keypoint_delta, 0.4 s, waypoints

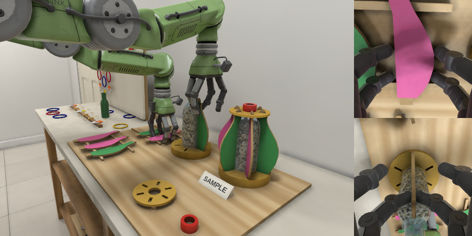R 81 149 648, 0 100 0, -83 0 -56, 59, tips 18 -37 147, 18 38 147, -18 8 142, -18 -7 143. L -51 292 793, 0 100 0, 61 0 -79, 49, tips 19 33 146, 18 -32 146, -18 -32 146, -18 32 146. Base. Camera 1066, 0 27 96, 100 -1 0

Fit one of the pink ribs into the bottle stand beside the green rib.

R500500500475501482526500517t500517500i500483500m500508504r500492504 L500500500496500506505500494t500498501i500504500m500504500r500496500 B500500500
